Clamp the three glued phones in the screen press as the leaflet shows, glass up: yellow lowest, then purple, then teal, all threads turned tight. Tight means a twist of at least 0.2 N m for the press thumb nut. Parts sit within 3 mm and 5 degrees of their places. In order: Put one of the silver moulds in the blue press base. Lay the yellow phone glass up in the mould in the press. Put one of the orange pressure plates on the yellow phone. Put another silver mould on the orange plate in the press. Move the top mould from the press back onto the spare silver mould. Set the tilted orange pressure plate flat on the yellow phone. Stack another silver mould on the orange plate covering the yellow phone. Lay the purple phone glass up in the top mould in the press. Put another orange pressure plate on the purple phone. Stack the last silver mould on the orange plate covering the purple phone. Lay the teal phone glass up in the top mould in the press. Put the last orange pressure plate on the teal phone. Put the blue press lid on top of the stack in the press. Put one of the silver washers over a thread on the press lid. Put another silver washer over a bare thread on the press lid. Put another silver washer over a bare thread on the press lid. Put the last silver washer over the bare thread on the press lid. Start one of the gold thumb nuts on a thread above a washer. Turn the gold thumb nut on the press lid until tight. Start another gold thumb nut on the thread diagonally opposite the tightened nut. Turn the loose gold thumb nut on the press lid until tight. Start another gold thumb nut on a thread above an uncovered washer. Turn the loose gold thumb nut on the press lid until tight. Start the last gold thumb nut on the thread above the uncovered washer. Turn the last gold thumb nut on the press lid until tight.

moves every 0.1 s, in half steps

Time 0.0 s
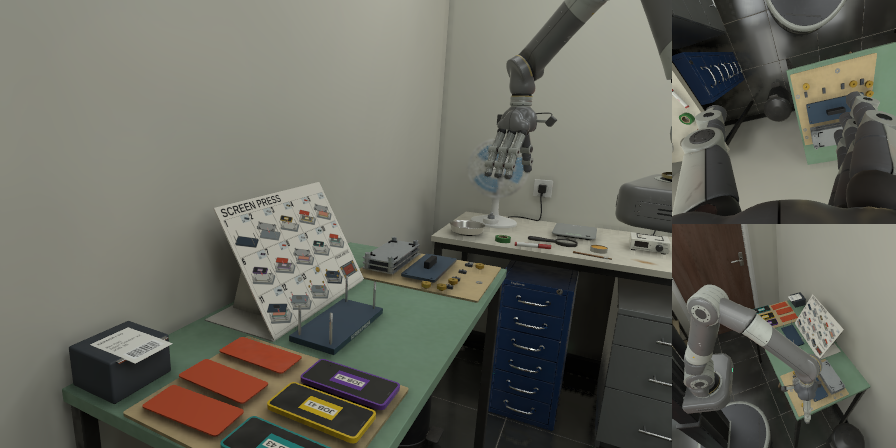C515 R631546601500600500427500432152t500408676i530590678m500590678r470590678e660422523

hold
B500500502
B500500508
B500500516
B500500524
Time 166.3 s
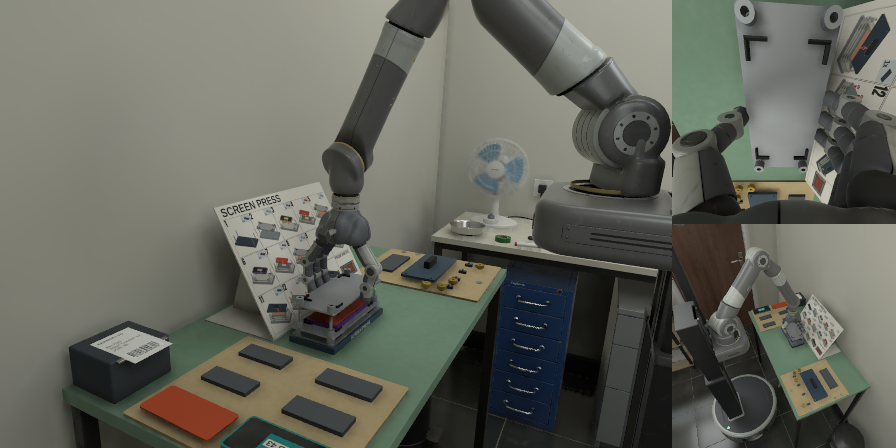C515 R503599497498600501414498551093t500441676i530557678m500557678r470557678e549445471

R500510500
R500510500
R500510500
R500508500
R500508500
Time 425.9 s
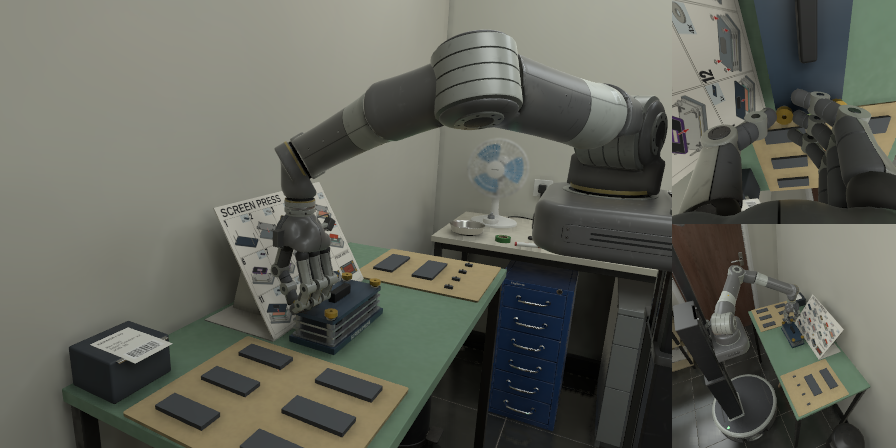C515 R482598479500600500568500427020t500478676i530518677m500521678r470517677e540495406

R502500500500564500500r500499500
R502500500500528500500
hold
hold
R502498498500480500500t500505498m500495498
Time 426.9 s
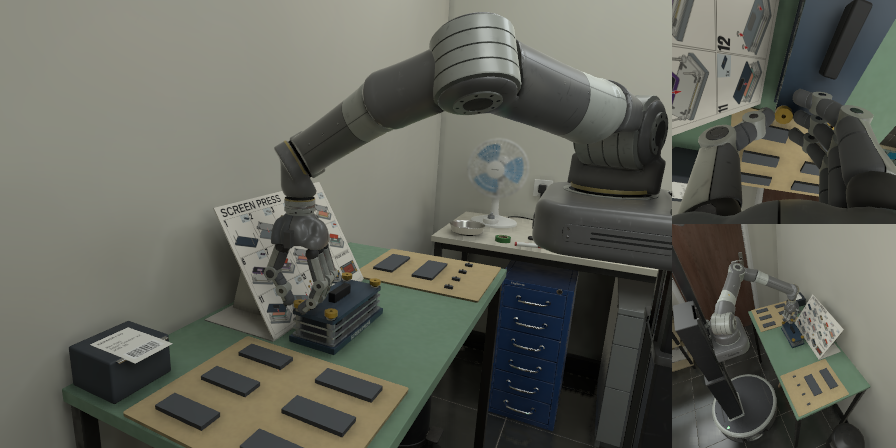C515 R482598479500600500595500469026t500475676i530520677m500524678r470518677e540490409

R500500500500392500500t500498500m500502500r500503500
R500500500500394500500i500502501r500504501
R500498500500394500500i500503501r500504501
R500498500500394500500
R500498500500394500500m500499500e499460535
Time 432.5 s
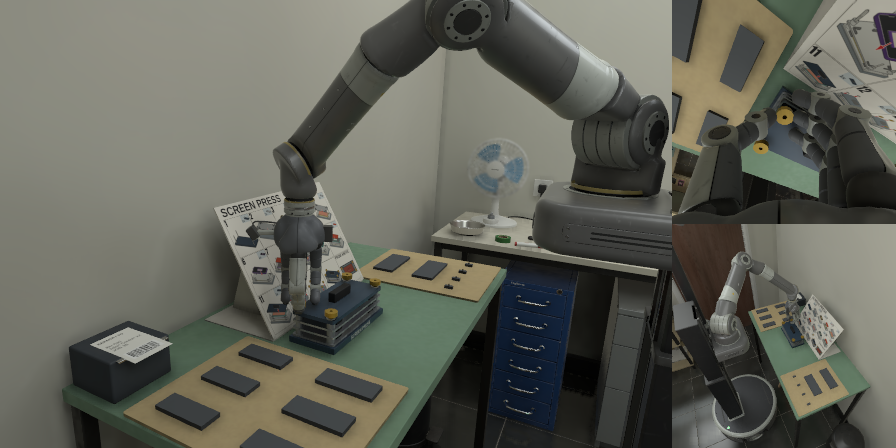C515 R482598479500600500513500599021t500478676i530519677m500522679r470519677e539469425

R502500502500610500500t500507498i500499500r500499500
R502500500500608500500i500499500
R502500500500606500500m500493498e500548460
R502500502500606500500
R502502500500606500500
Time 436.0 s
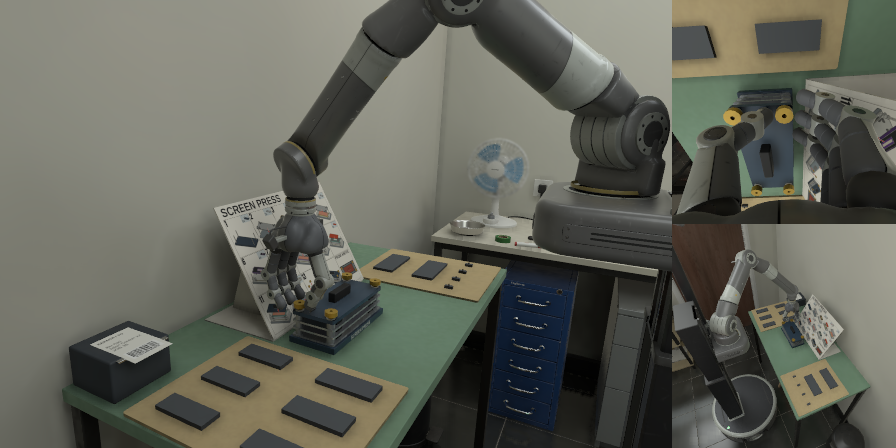C515 R482598479500600500414500551029t500473676i530524678m500525678r470525678e540459440

R500500500500394500500
R500500500500394500500
R500498500498394500500
R500500500498394498500e504486544
R500500500500394500500
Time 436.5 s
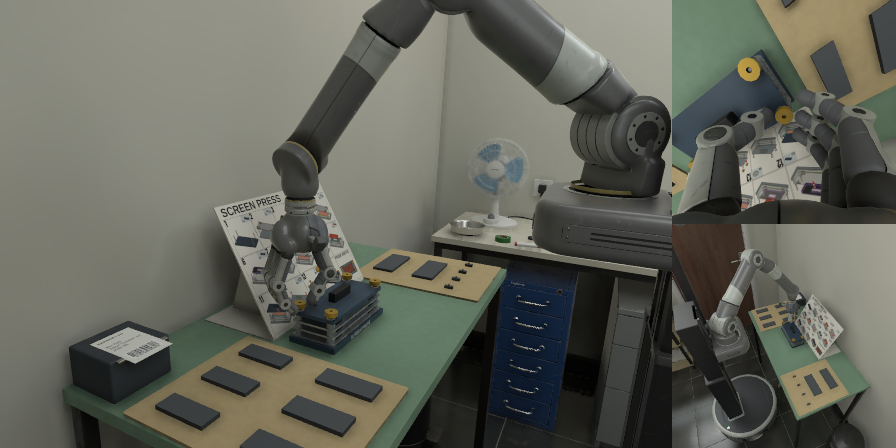C515 R482598479500600500412500452029t500473676i530524678m500525678r470525678e541454453

R500500500500394500500
R502500502500394500500
R500500502500394500500
R500500500500394500500e504498538
R500502498500396500500
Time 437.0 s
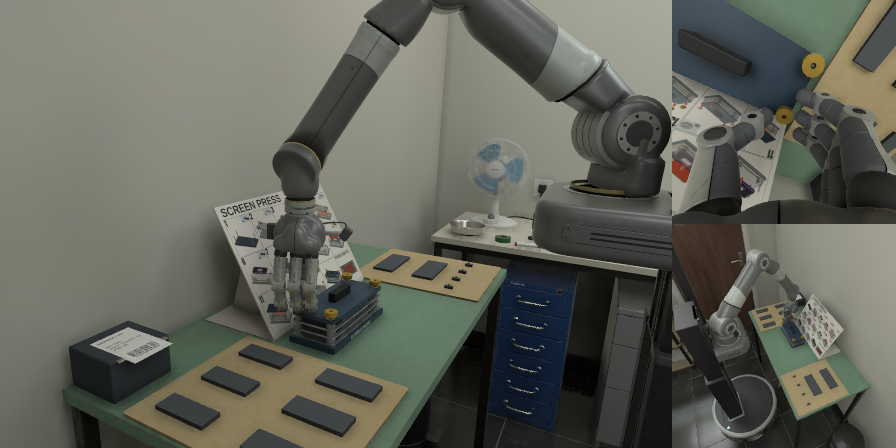C515 R482598479500600500498500400029t500473676i530524678m500525678r470525678e543452466

R500502498500408500500
R500500502500422500500
R500500502500454500500
hold
R500500498500498500500
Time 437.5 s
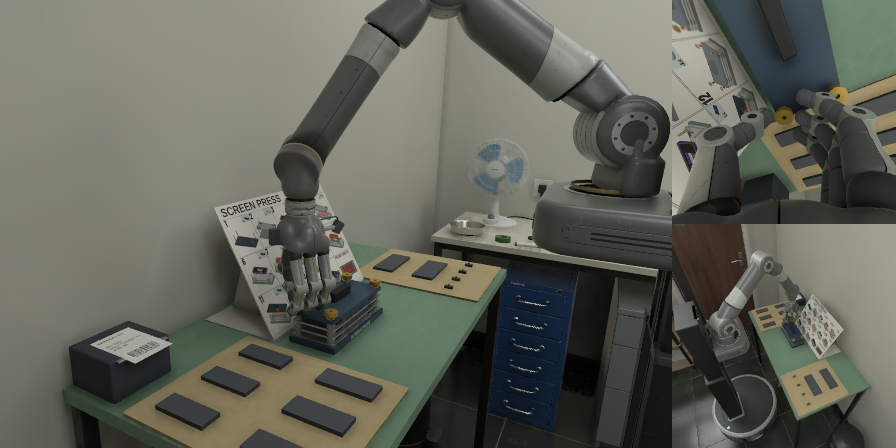C515 R482598479500600500553500415029t500473676i530524678m500525678r470525678e544452472

hold
hold
Rt500503500i500497500m500496500r500497500
Rt500505500i500495500m500494500r500495500
Ri500495500m500494500r500495500
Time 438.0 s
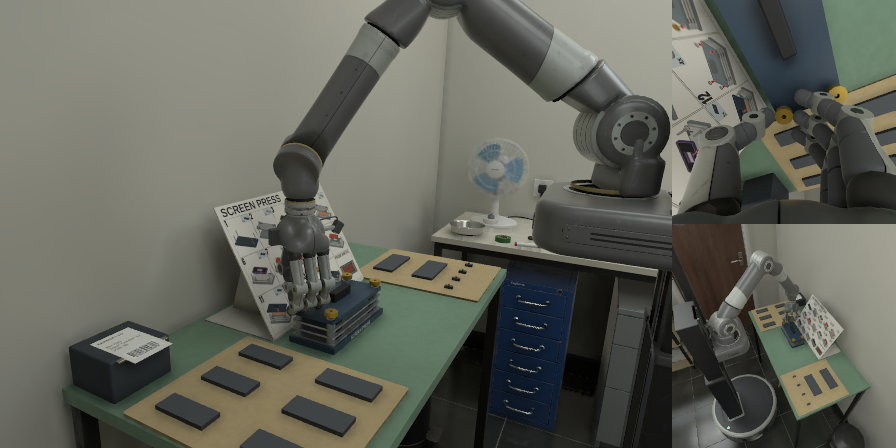C515 R482598479500600501553500415023t500476676i530521678m500522679r470522678e544452472

Rt500502499i500499499m500498499r500499499
Rt500509496i500496498m500494497r500497498
Rt500516493i500494497m500491496r500494497
R500500500500504500500t500515494i500494498r500494498
R502500498500532500500t500514495m500490497r500495499
R502498498500564500500t500513495i500497499m500488496
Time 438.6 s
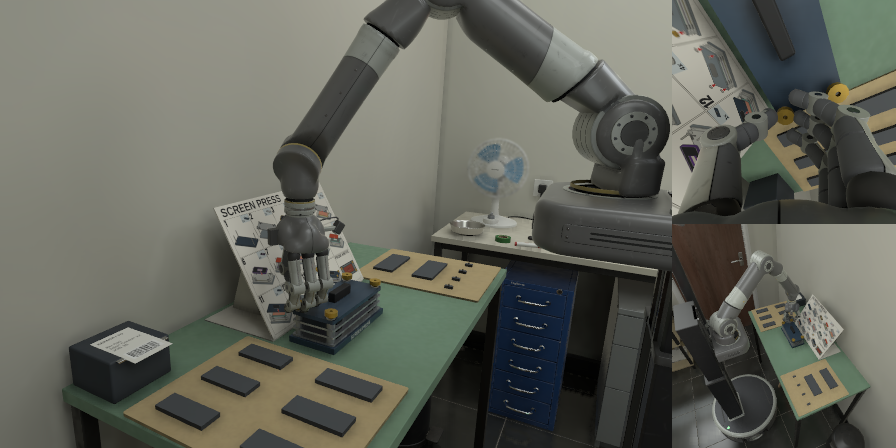C515 R482598479500600501544501410020t500479674i530514675m500523678r470515675e543452471

R502498498500590500500i500498500r500498500e494500460
R501500496500606500500t500512496
R501498496500612500500t500511496
R501498496500614500500m500488497r500500501e495506450
R499500496500614500500t500510497i500501501m500489497r500501501
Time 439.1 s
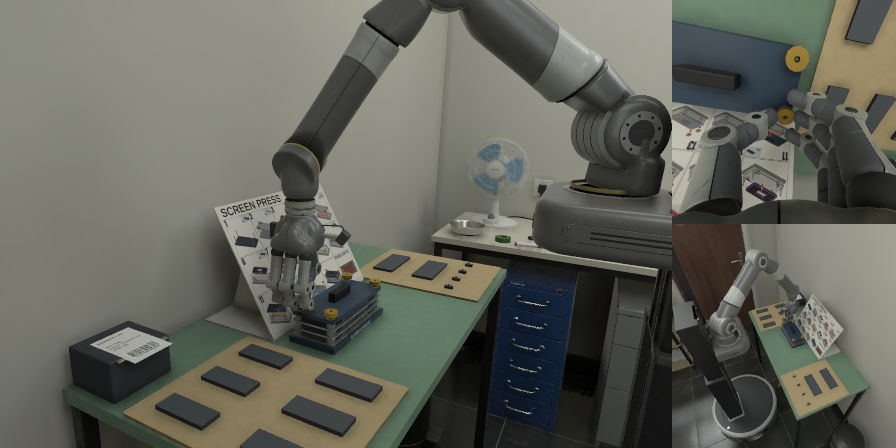C515 R482598479500600500450500414020t500479675i530512675m500522678r470513675e542453460

R499498496500614500500t500509497e494510446
R500498498500614500500m500490497r500501500
R498500498500614500500t500508497i500501500r500502500
R498500498500612502500t500507498i500502500m500491497
R498500498502612502500t500506498e498522442
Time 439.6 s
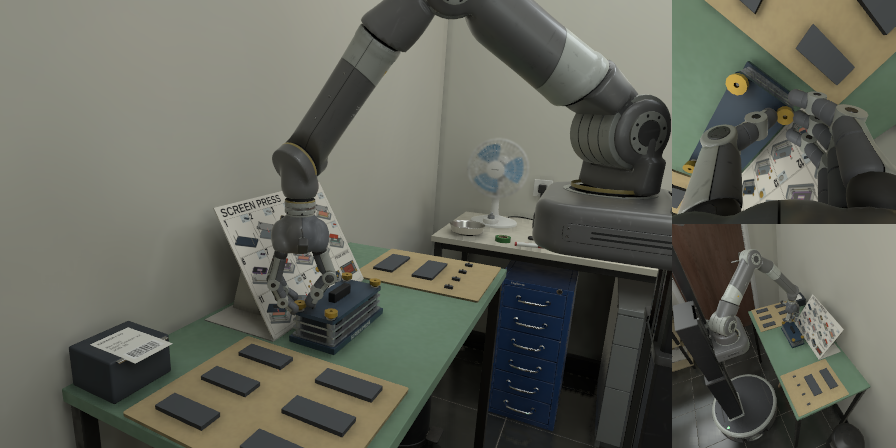C515 R482598479500600500400500505020t500479675i530514676m500522678r470515676e541456447

R498498498500614500500m500491498
R498500500500612500500
R498500500500612500500t500507498e496530444
R500500500500612500500
R500500500502610500500
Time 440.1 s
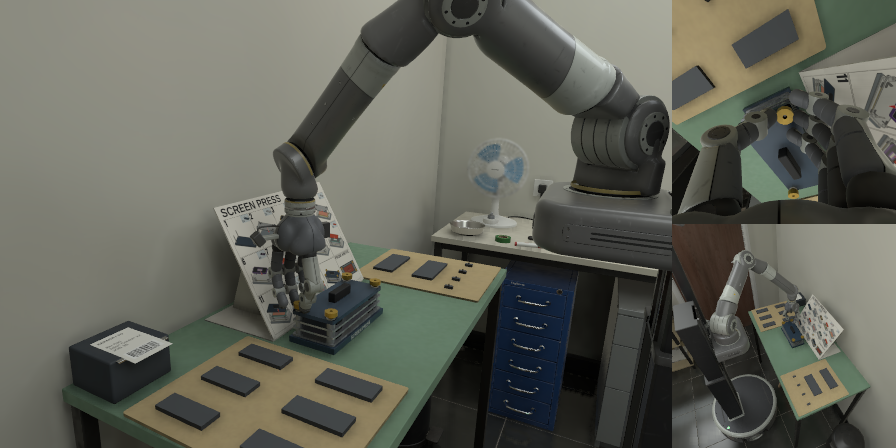C515 R482598479500600500459500591021t500479675i530515676m500522679r470515676e540464432

R500500502502610500500
R500500502500612500500e499542450
R500500502500612500500
R500500502500610500500t500506498r500501501
R502500502500608500500i500500501
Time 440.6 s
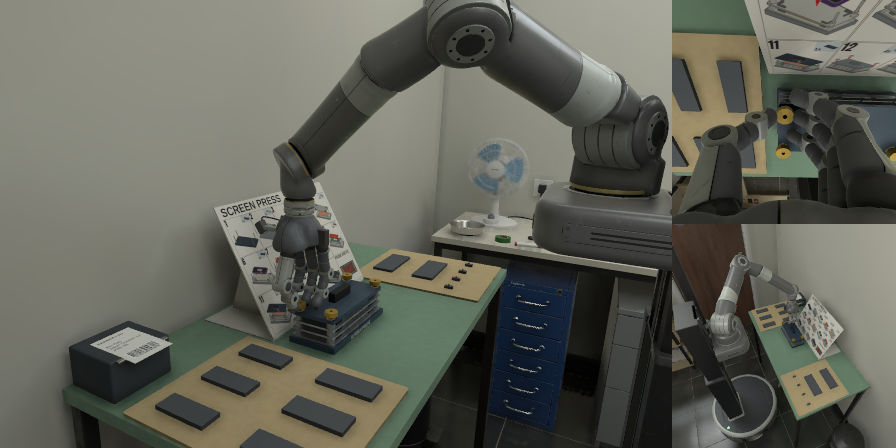C515 R482598479500600500553500585021t500478675i530515676m500522679r470515676e539476419

R502500502502606500500
R502500500502606500500t500506498m500492497e502550461
R502500500500606500500t500505498
R502500502500606500500i500501500m500493498
R502500500500606500500t500505499r500501500e504552471
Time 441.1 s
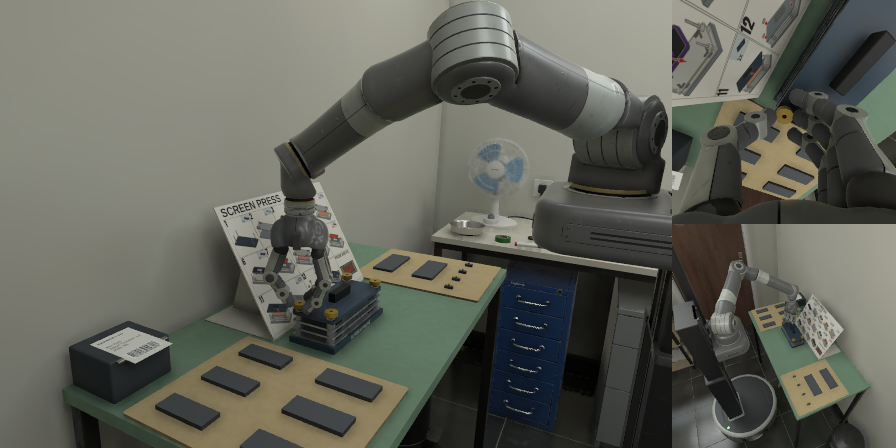C515 R482598479500600500599500487021t500478676i530516677m500522679r470516677e540488410

R502500500500606500500
R502500500500600500500
R502500500500588500500t500506498
R502500500500562500500m500494498
R500500500500528500500
